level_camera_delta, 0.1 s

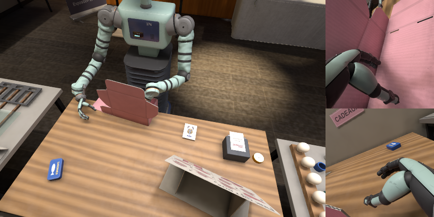R -414 863 640, 85 34 -41, -43 0 -90, 54, tips 13 8 105, 18 73 106, 4 76 105. L -125 876 663, 0 100 0, 89 0 45, 74, tips 13 4 104, 18 -82 105, 3 -83 105. Base. Camera 1689, 3 78 62, 100 -4 0

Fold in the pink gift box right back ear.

R500499499500501501504t500495499i500502499m499500500 L501500500499500500501t500500500i500500500m500500500 B500500500
